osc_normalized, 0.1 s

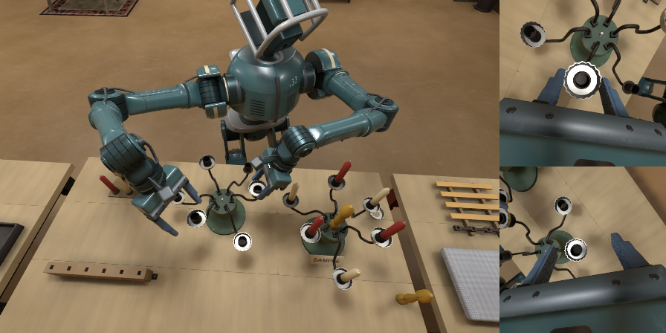R 485 -356 313, 30 31 -90, 72 -70 0, 85. L 421 -145 241, -2 -43 -90, -100 5 0, 54. Base. Camera 734 -268 846, -54 16 -83, 27 96 1

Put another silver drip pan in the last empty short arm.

[0.000, 0.000, 0.000, 0.000, 0.000, 0.000, -0.55, -0.005, -0.006, -0.053, 0.000, 0.000, 0.000, 0.12, 0.000, 0.000, 0.000]
